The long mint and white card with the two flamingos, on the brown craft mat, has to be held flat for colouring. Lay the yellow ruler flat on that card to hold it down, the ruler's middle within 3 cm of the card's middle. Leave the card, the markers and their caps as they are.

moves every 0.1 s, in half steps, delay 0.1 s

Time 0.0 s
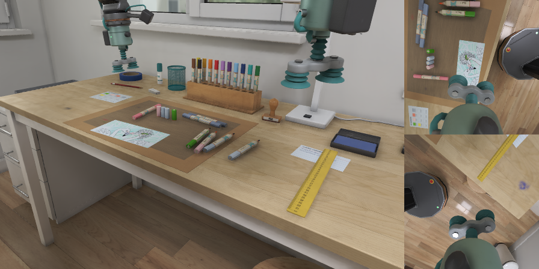C524 R532519327505599509594493532040e488436265 L449537429510600499442505419040e440416392

hold
R499500497501500498500 L508500495
R497500494503500495500 L519502488503500499500
R497500485505500491500 L539506477509500496500
R496500475508500486500 L562508462515498490500
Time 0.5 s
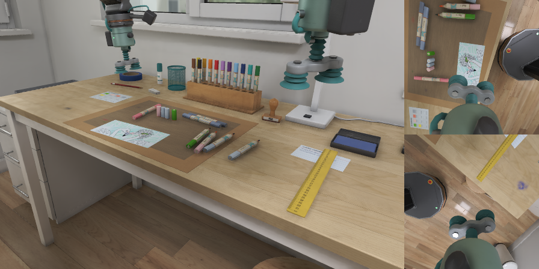C524 R531519326507599510594490532040e488435263 L452538427510599501442507419040e441416390

R493500465511502481500 L579508453518498485500
R490498462514502476500 L584510448521498480500
R488498461515500474500 L587510447520498474500
R488498461514500476500 L587510447516500472500
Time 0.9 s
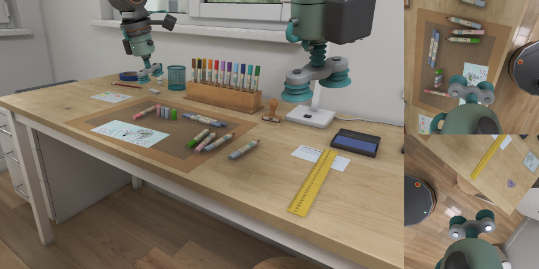C524 R530519319523595519591472530040e488430252 L470540417522596515445525420040e449418380

R491500464513502478500 L588510450513500473500
R491500467512502479500 L589512451508500475500
R494500475509500484500 L588514450501502479500
R496500484506500490500 L589514448495502485500e533526457
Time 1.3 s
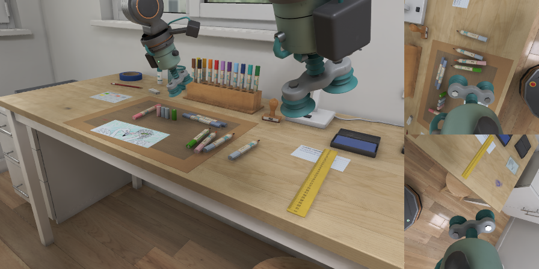C524 R527519311538588528585455526040e487427240 L489543405540589522451541423040e459422367

R498500492 L588514450492502490500
L588516450491502492500
L588516450491502495500
L588518450491502495500
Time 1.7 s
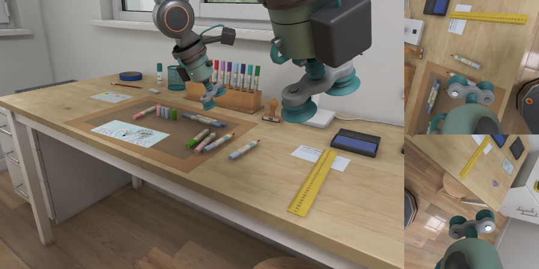C524 R527519309541586529584452525040e486426237 L511547393546587515453539421040e467430358

L588520450491502495500
L586522449491502499500e524532498
L585526450489500510500e526534511
L584530452490500522500e530544508
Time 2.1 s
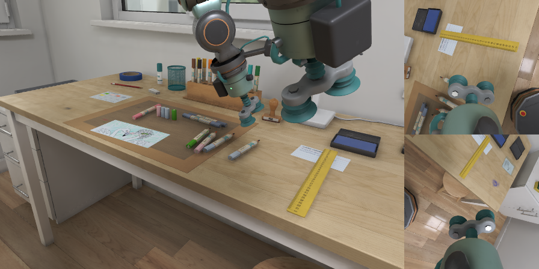C524 R527519309541586529584452525040e487426237 L530552381545589509452532419040e472437357

L580534454490500529500
L574538458491500532500
L567542461492500533500
L563550463494500534500
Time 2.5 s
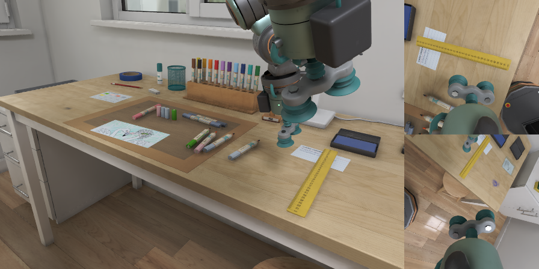C524 R527519309541586529584452525040e487426237 L547560372522597503446514417040e481452358

L552560470495500532500
L540566479498500527500
L524556486499500518500
L510536494499500509500
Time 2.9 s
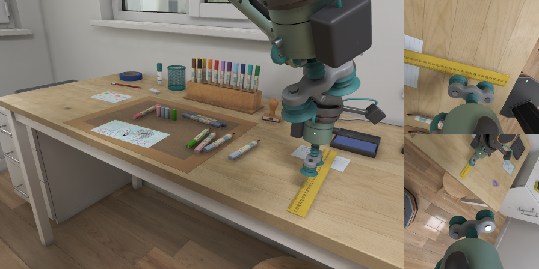C524 R527519309541586529584452525040e487426237 L555572367502600501445502417040e486472360

L503518499
L500506500500500500500
hold
hold
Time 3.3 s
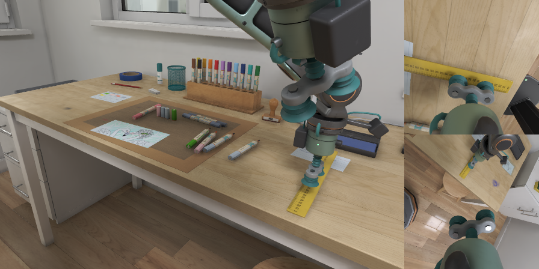C524 R527519309541586529584452525040e487426237 L556576367500600500445500417040e487481361

L500500500500500500460
L500510504
L500520512
L501524510
L500524504
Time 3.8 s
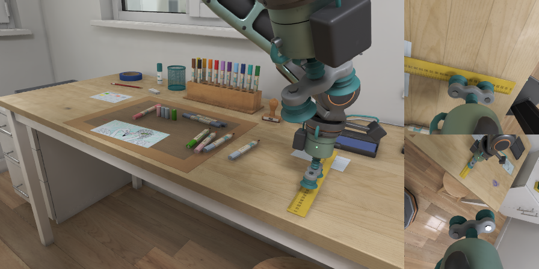C524 R527519309541586529584452525040e487426237 L556578368500600500445500417000e488483361

L499522502
L500520500
L500518500
L500516500
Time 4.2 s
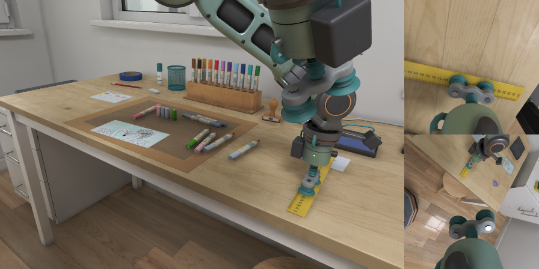C524 R527519309541586529584452525040e487426237 L556583369500600500445500417000e488488362

hold
L498510499
L498500499
L498486499
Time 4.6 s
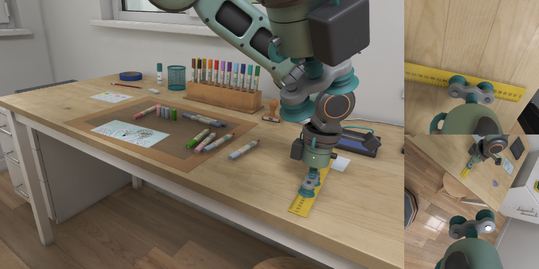C524 R527519309541586529584452525040e487426237 L556584369500600500445500417000e488489362

L498466499
L500448500
L500450500
L500462500
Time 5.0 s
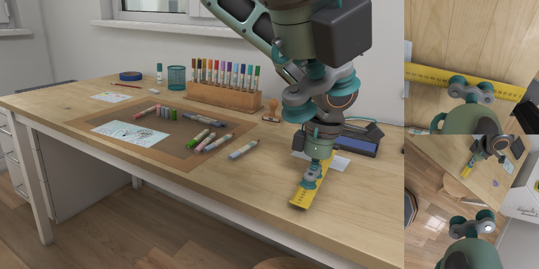C524 R527519309541586529584452525040e487426237 L556577369500600500445500417000e488482362

L500480500
hold
hold
hold
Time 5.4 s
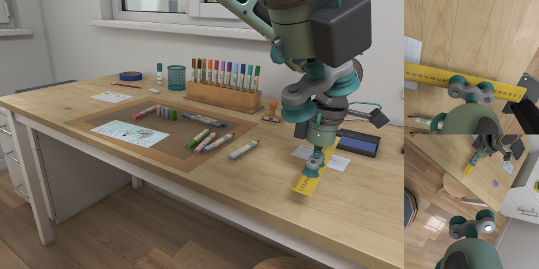C524 R527519309541586529584452525040e487426237 L556572368500600500445500417000e487478362

L494484503500502496500
L486468508501506491500
L467454520503512483500e483410485
L446450533504516477500
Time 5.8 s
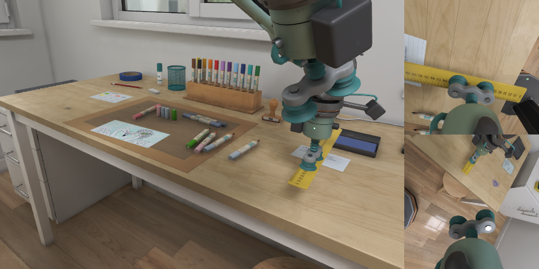C524 R527519309541586529584452525040e487426237 L554568370505600501442503419000e486471362

L433456539506518474500
L432468541509520473500
L432478541512520472500
L432484541513520473500
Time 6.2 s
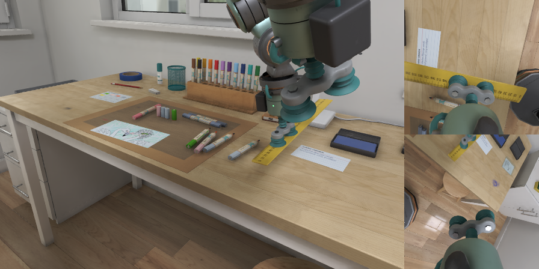C524 R527519309541586529584452525040e487426237 L540559378526596504433521428000e480450358

L431488543517520475500
L428490543519520479500e484474488
L424490546523522485500
L420492548524524491500
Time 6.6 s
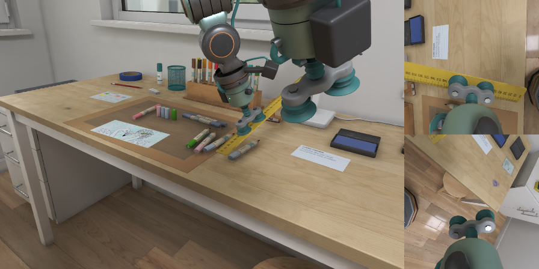C524 R527519309541586529584452525040e487427237 L524556388544589511429542444000e475441356

L417494551523526500500
L415496554523526509500
L416498552522526513500
L417498551522526513500e497496521
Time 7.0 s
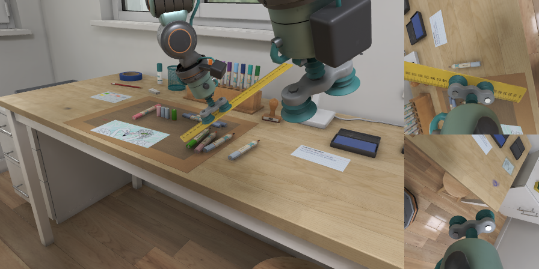C524 R527519309541586529584452525040e486427237 L506555399546587518419549467000e472437359

L417498551522524513500e498498522
L418500549524524514500e496498535
L418504549523526516500e494500545
L419504550520526517500e492502549
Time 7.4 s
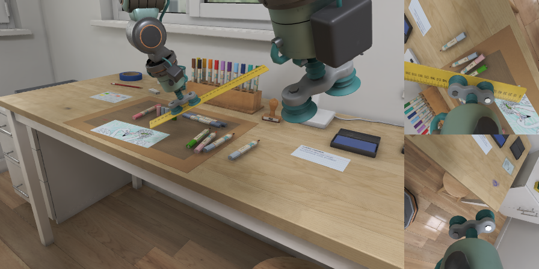C524 R527519309541586529584452525040e487426237 L487555409541588525410544492000e471436366

L419506550519524518500
L418506549516524521500
L421506547508524526500
L427508545503522530500
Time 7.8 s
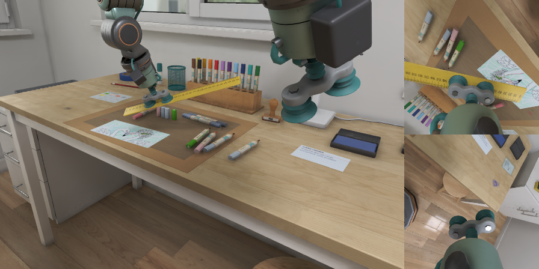C524 R527519309541586529584452525040e487426237 L467556421531591529405527517000e468437381

L430512544497522528500
L431514543492520530500
L433516542487520527500
L431520543483520525500e483522557
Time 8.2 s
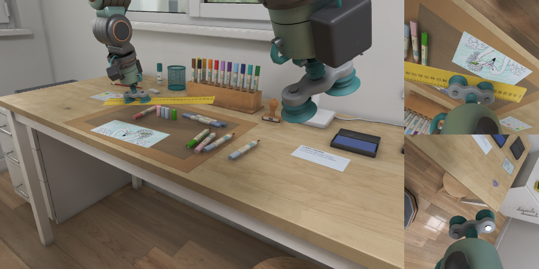C524 R527519309541586529584452525040e487426237 L452559431515597520405508531000e463438394

L430532544480522523500e482536566
L431544543479522520500
L445560535482518515500
L462568524486514508500
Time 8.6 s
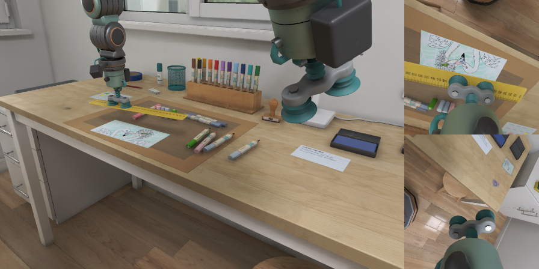C524 R527519309541586529584452525040e486427237 L437569440502600504411500545000e459448409

L480566511492508505500
L492556505
L499540502
L498526499
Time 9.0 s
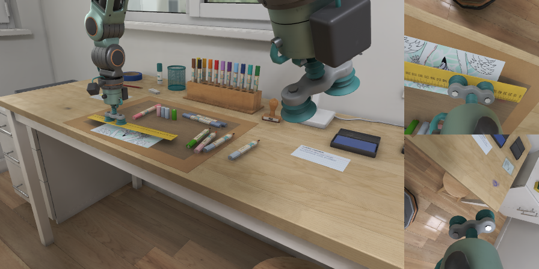C524 R527519309541586529584452525040e486427237 L434581441500600500412499548000e459460416

L500520500
L500516500
L501508498
L501506498
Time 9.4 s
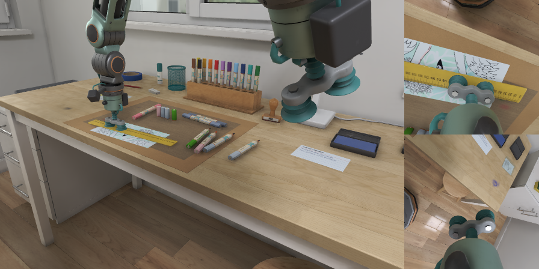C524 R527519309541586529584452525040e486427237 L434584441500600501413499548000e459462417

hold
hold
L500506500498500499530
hold
hold
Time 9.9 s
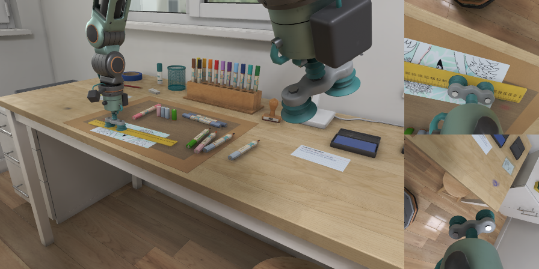C524 R527519309541586529584452525040e486427237 L434584441500600500413500549000e459462417

hold
hold
hold
L500492500
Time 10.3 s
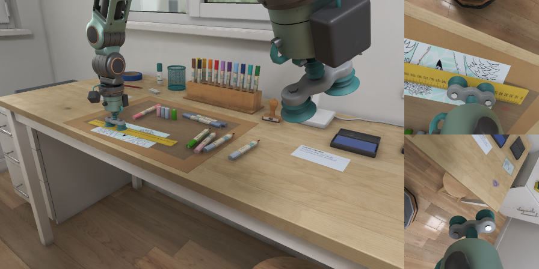C524 R527519309541586529584452525040e486427237 L434584441500600500413500548040e458462417

L500478500
L500460500508500498500
L500442500520500493500
L501432498528500488500
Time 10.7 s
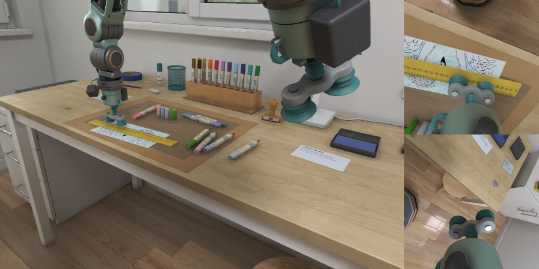C524 R527519310541586529584452525040e486427237 L434578442502600504413499549040e458458415

L501432498531500486500
L500434500531500486500e500450465
L499434502530500488500
L499440502528500488500
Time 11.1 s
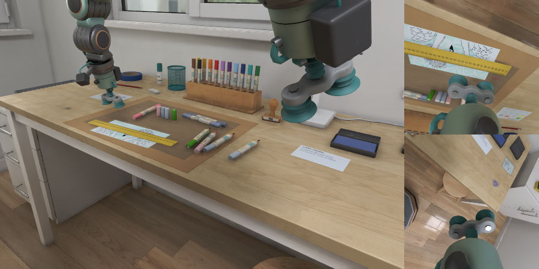C524 R527519309541586529584452525040e486427237 L435563441511596527412497548040e458446408

L500454500521500492500
L500472500513500494500
hold
hold
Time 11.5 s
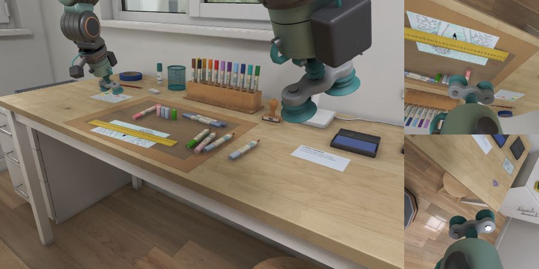C524 R527519309541586529584452525040e487426237 L434554441517590540412496548040e456438403

L500500500
hold
hold
hold
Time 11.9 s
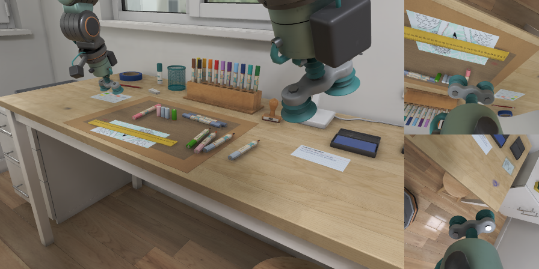C524 R527519309541586529584452525040e486426237 L434554441517590540412496548040e456438403

hold
hold
hold
hold
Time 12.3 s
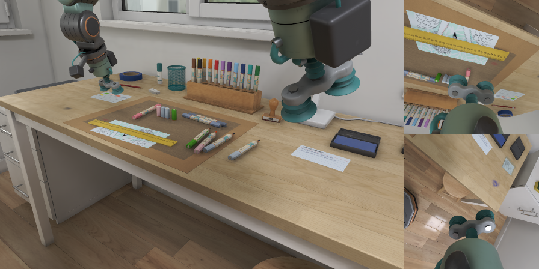C524 R527519309541586529584452525040e486426237 L434554441517590540412496548040e456438403

hold
hold
hold
hold
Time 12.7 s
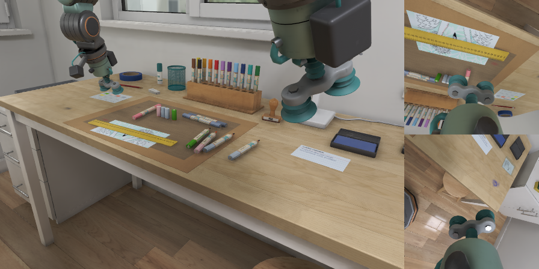C524 R527519309541586529584452525040e486426237 L434554441517590540412496548040e456438403

done
